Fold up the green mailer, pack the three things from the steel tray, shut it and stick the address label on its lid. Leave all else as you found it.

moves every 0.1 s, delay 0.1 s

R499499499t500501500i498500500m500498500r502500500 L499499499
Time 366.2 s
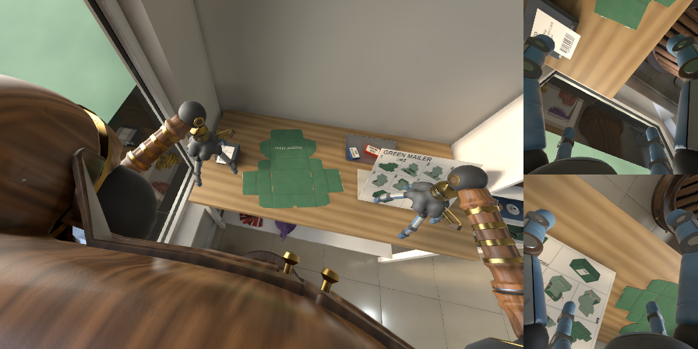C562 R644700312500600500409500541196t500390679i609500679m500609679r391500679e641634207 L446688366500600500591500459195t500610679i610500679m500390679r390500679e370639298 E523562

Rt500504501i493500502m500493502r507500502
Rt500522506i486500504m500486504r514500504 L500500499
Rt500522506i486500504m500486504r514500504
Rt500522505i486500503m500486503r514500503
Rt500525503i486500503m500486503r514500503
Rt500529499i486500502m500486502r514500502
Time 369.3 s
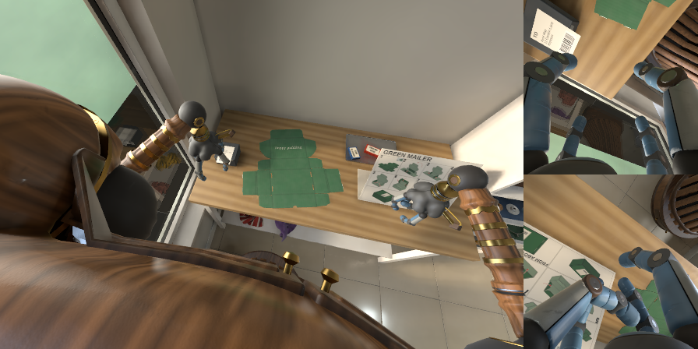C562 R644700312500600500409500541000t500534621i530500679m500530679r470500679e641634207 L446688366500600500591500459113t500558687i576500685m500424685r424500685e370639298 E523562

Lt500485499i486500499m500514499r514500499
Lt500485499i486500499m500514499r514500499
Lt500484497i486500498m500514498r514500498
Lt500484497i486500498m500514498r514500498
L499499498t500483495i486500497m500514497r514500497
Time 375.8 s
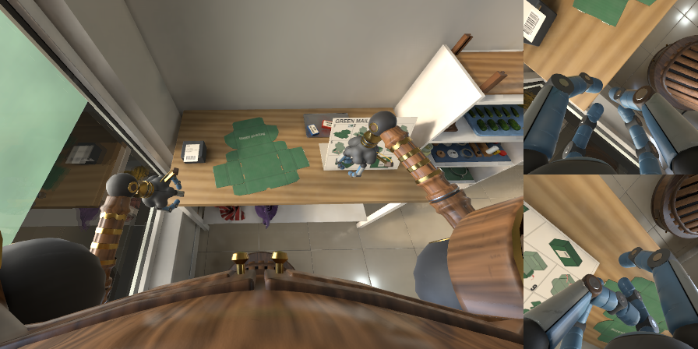C562 R600700365500600500400500501000t500535622i530500679m500530679r470500679e639634269 L406707338520593530598484485020t500510679i530500679m500470679r470500679e384656214 E499562

L503502513510501500500e526511495
L502500515511501501500e527510497
L502498517511502502500e527510499
L502498516511502504500e527509500
Rt500500499 L504498516510503505500e527509501
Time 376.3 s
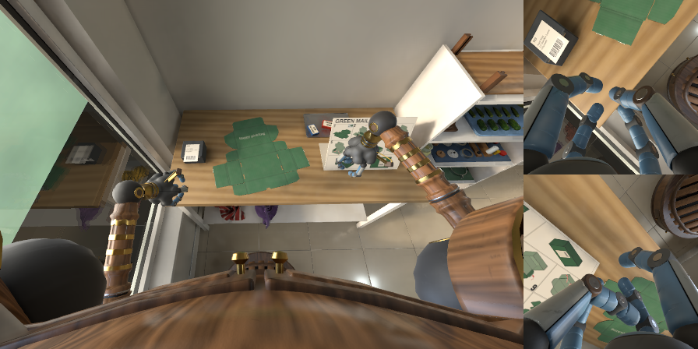C562 R600700365500600500400500501000t500535623i530500679m500530679r470500679e639634269 L408707348520586548597489480020t500510679i530500679m500470679r470500679e399661211 E499562

L507498515509506507500e527509504
L513500513508510509500e527510506
L518501512506513512500e527510508
L522501511505515514500e527509511
Rt500500501 L525501512504518515500e526508513
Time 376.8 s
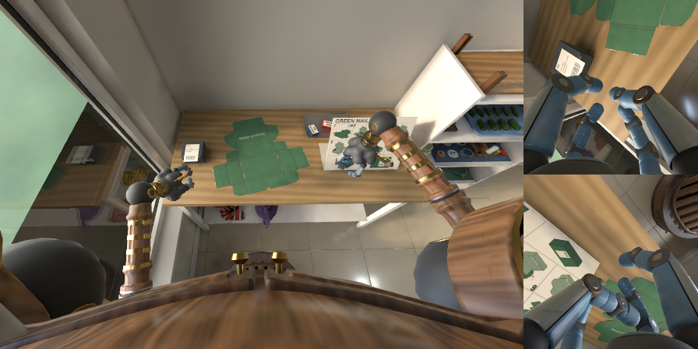C562 R600700365500600500400500501000t500535621i530500679m500530679r470500679e639634269 L414707357516580559593508464020t500510679i530500679m500470679r470500679e414666213 E499562

L525502513503519515500e524508517
L524502513502520515500e521507518
L523501513502520514500e519507519
L521499513502520514500e517506519
L519498513502520515500e515506520
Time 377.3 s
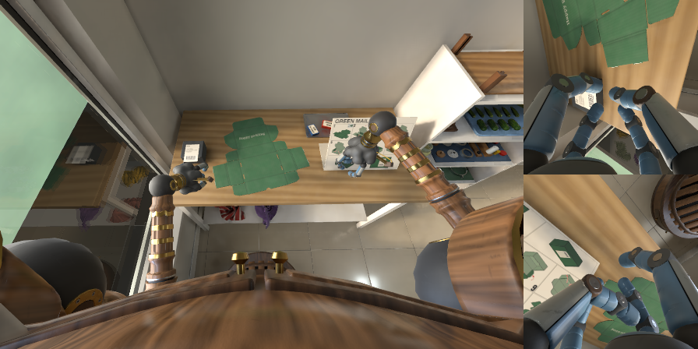C562 R599700365500600500400500501000t500535622i530500679m500530679r470500679e639634269 L428708364515580559567535435020t500510679i530500679m500470679r470500679e426671220 E499562

L518497514502520515500e514505520
L516496515502519514500e512504521
L514495514502518514500e510503520
Rt500500499 L512494514502518514500e509503520
L510494514502518514500e508503520
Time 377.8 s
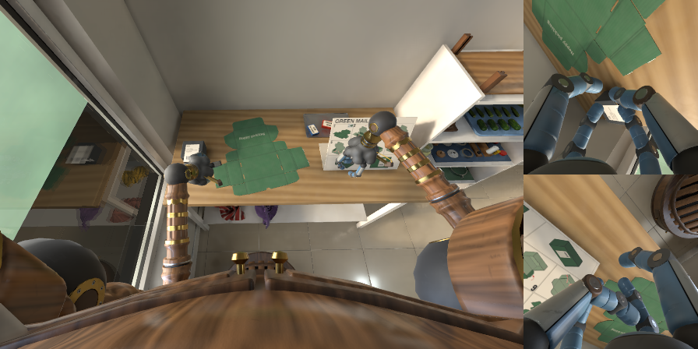C562 R599700365500600500400500501000t500535623i530500679m500530679r470500679e639634269 L438707372513581557526553419020t500510679i530500679m500470679r470500679e433673230 E499562

L508493514502517514500e506502519
L507492514502516513500e505502518
L505492512502515513500e504501517
Rt500500502 L504492512502514513500e503501516
Rt500500501 L503493511502514512500e502501516
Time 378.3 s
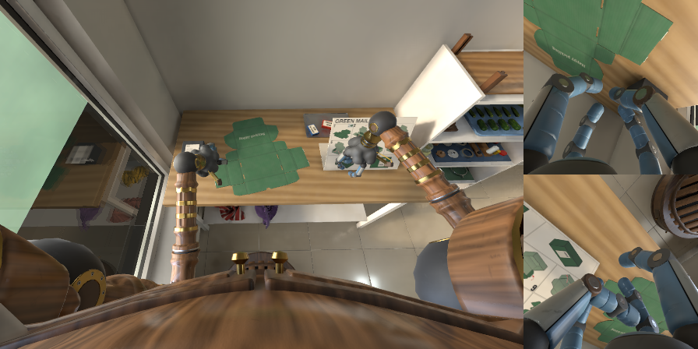C562 R599700365500600500400500501000t500535622i530500679m500530679r470500679e639634268 L443703380510582557484557420020t500510679i530500679m500470679r470500679e437674240 E499562

L502492510501513512500e501500516
Rt500500499 L501493509501512511500e501500515
L500493509501511510500
L499493508501510510500
L499494507501509509500
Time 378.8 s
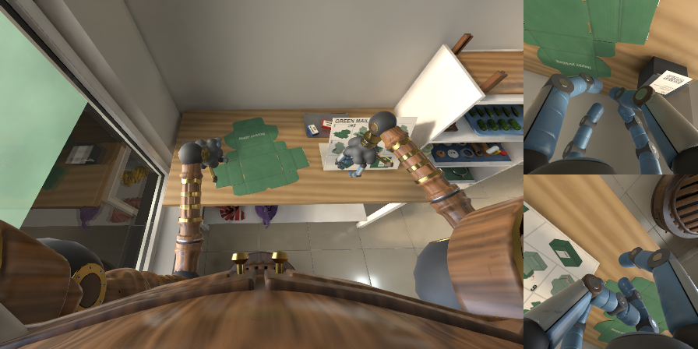C562 R599700365500600500400500501000t500535622i530500679m500530679r470500679e639634268 L445699386506582557452552429020t500510679i530500679m500470679r470500679e438674247 E499562

Rt500500501 L499495506501508508500
L499495504500507507500
Rt500500499 L498496503500506506500
Rt500500499 L498496503500505505500
L499496503500504504500
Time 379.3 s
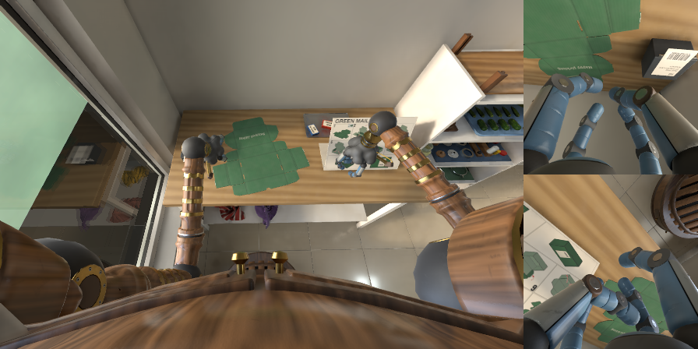C562 R599700365500600500400500501000t500535622i530500679m500530679r470500679e639634268 L445697390502582557434544439020t500510679i530500679m500470679r470500679e437674251 E499562

L499497502500503503500
L498499500500502502500
Rt500500501 L498499499
hold
Rt500499500 L499499499501500500500
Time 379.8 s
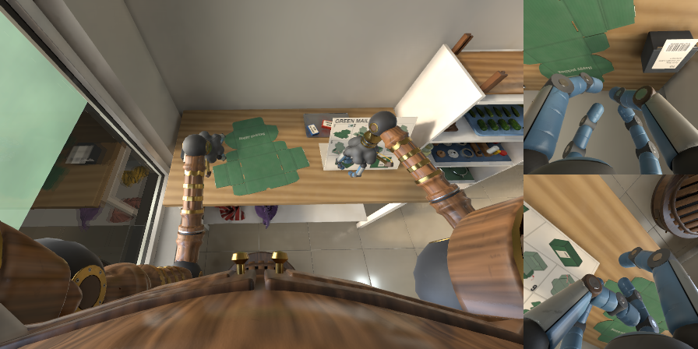C562 R599700365500600500400500501000t500535622i530500679m500530679r470500679e639634268 L444696391500582557429540442020t500510679i530500679m500470679r470500679e437674253 E499562

hold
hold
hold
hold
Rt500501501
Rt500501500 L498500498
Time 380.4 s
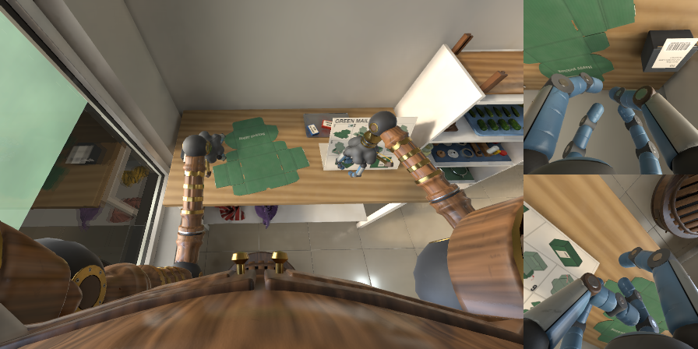C562 R599700365500600500400500501000t500534622i530500679m500530679r470500679e639634268 L444696391500582557429541443020t500510679i530500679m500470679r470500679e437674253 E499562

hold
Rt500500499 L498499499
hold
hold
hold
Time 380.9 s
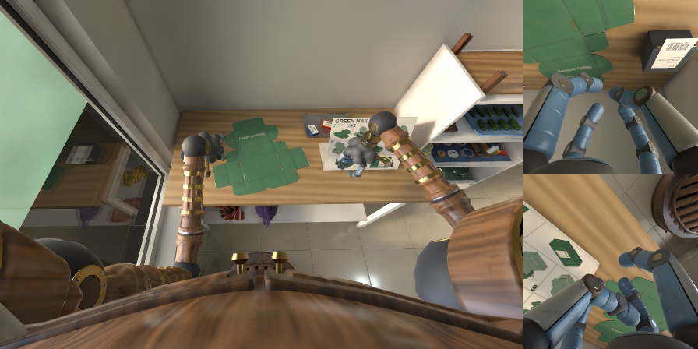C562 R599700365500600500400500501000t500535622i530500679m500530679r470500679e639634268 L444696391500582558429541443020t500510679i530500679m500470679r470500679e437674253 E499562

R496498501501500500500t500500501
R492496506502500501500
R488494510503500501500t500499500e493505508
R485492513504500501500t500500499e490507509
R481490517505499502500e489508510
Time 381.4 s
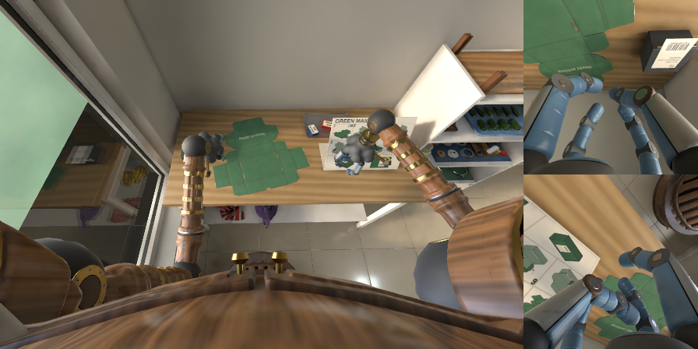C562 R596698368499600502400499501000t500534622i530500679m500530679r470500679e637635270 L444696391500582557429541443020t500510679i530500679m500470679r470500679e437674253 E499562

R476488520507499502500e487509512
R473487521508500502500e484511513
R470485523508500503500t500500501e481513514
R467483525509500504500e478514514
R465482525509501505500e476514514
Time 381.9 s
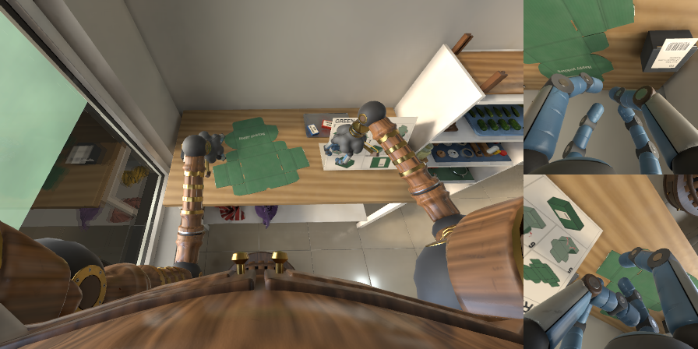C562 R584692380494599514400494499000t500535622i530500679m500530679r470500679e629641277 L444696391500582557429541443020t500510679i530500679m500470679r470500679e437674253 E499562

R464481524509501505500e474515513
R462480523510501505500e472516512
R461480522510502506500e469517510
R462480520510503506500e467518508
R464480518510504506500e466518506
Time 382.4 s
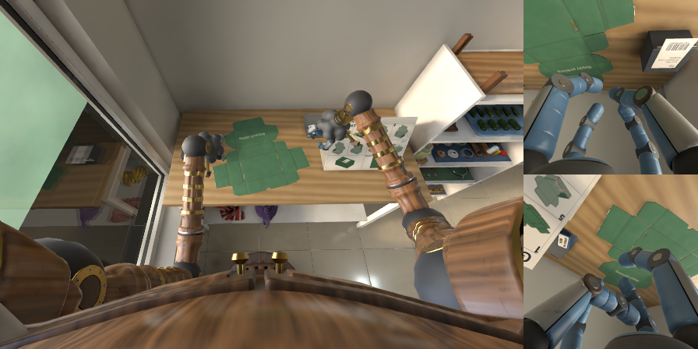C562 R564682395485594530401484500000t500535622i530500679m500530679r470500679e615649284 L444696391500582557429541443020t500510679i530500679m500470679r470500679e437674253 E499562

R465482516509504507500e465517504
R467484513508505507500t500500499e463517502
R471486511508507507500e463517499
R475489509507508507500e463516495
R479492506506508506500e464515493
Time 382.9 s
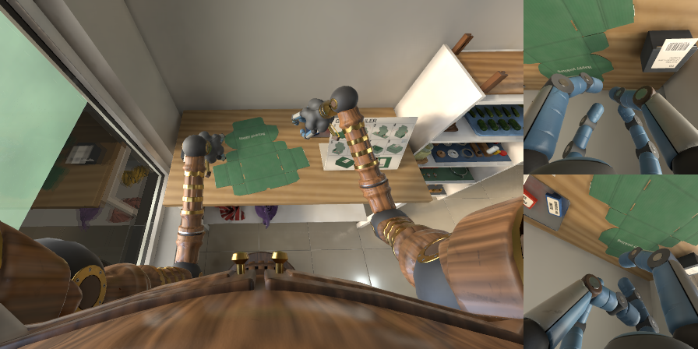C562 R546672405477586546404472506000t500535622i530500679m500530679r470500679e596658286 L444696391500582557429541443020t500510679i530500679m500470679r470500679e437674253 E499562

R483496503505509506500e465515490
R487500501504510506500t500500501e466514487
R492504499503511505500e468512485 L500499499
R496508497502511504500e471511483
R499511494501511504500e474510482
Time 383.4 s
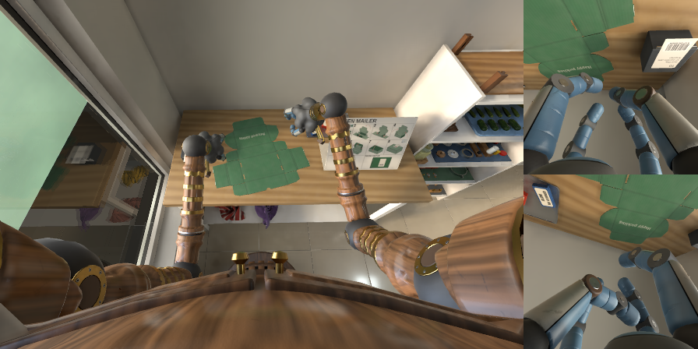C562 R538671408477580556411460520000t500535622i530500679m500530679r470500679e577666281 L444696391500582557429541443020t500510679i530500679m500470679r470500679e437674253 E499562

R501513492501511503500e476509481
R504515490500511502500e478508480
R506517488499511502500e481507480
R508519486499510501500e484506480
R509519486499509500500e487505480
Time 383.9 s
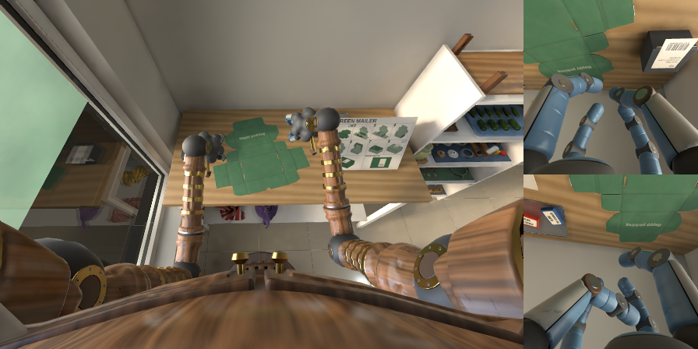C562 R539679404484579560419455538000t500535622i530500679m500530679r470500679e564671270 L444696391500582557429541443020t500510679i530500679m500470679r470500679e438674253 E499562

R510518485498509499500t500500499e489503482
R510517485498508499500
R510516486499507499500
R510514487499506499500
R509512487498505499500
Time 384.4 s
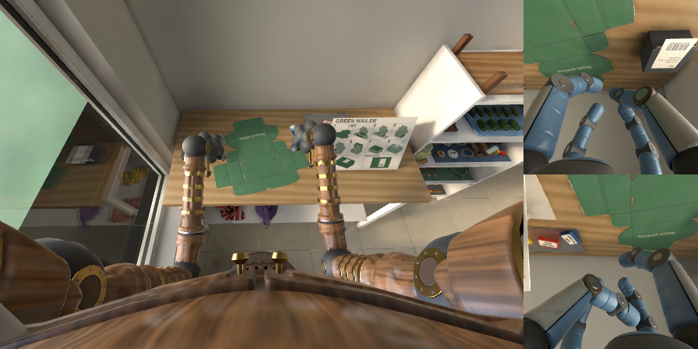C562 R545690397494580559426456551000t500535621i530500679m500530679r470500679e557673259 L444696391501582557429541443020t500510679i530500679m500470679r470500679e438674253 E499562

R508510489499504498500t500500501
R506508491499503498500
R505506493499503499500
R504503495
R502501497
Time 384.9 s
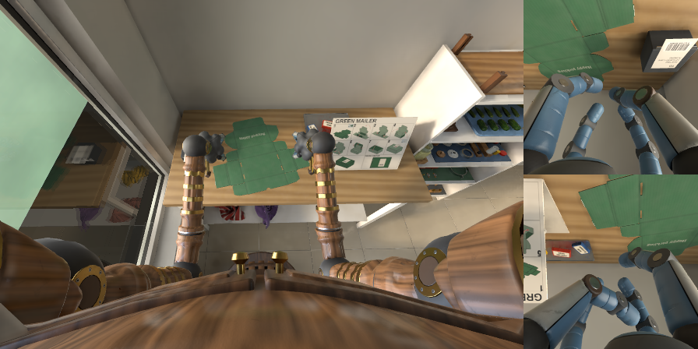C562 R549695392500582558429459558000t500535622i530500679m500530679r470500679e555674253 L444696391501582557429541443020t500510679i530500679m500470679r470500679e438674253 E499562

hold
hold
hold
R500500499 L500500499
R500505499t500500499e501505503 L500504499e500505502
